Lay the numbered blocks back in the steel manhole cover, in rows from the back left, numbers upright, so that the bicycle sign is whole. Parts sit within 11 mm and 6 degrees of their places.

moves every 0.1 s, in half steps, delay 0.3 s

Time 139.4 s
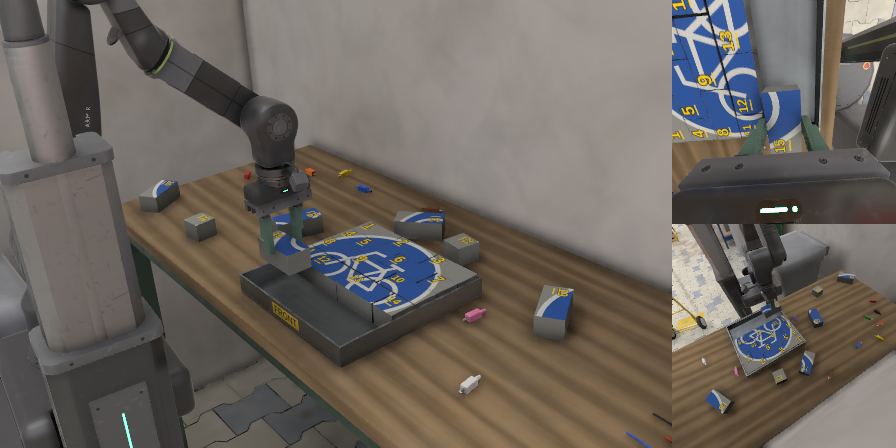C526 R467663547500600500421500439048e407536528

hold
hold
R498498498
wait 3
R498504500500502500500
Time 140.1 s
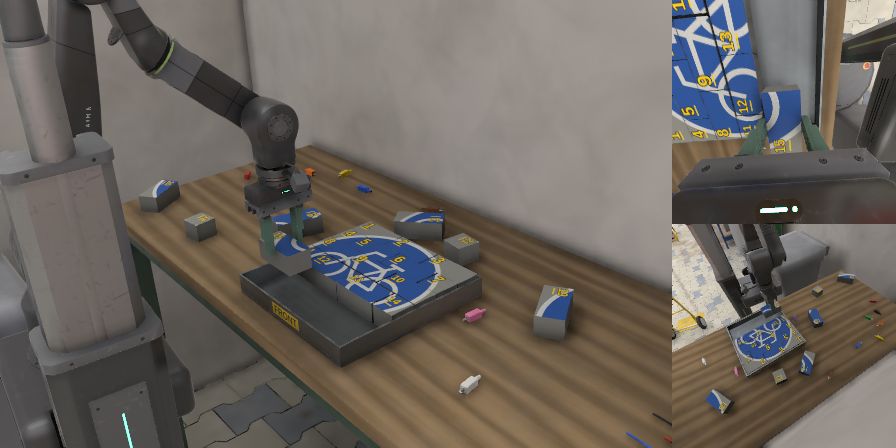C526 R467664546500600500421500439048e408536528

R498514498
R498528498
R498538500
R498540504
R496536504
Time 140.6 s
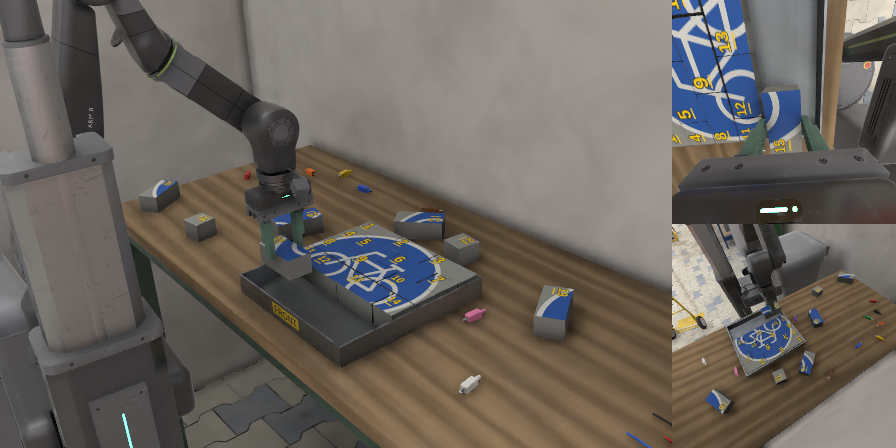C526 R467667546500600500420500440048e411537530

R496526504
R496516502500500498510
R498506500500500498505
hold
